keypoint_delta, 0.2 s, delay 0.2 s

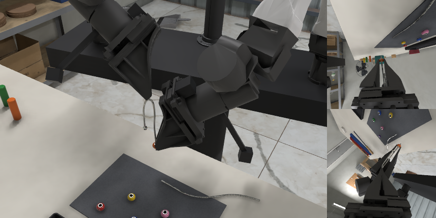R -32 305 439, 70 58 -43, 6 55 84, 0. L -4 411 430, -85 53 6, -10 -4 -99, 13. Camera 475, 0 61 79, 100 0 0

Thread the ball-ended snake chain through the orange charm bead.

R500500500500500500500500500 L500500500501501505500500496
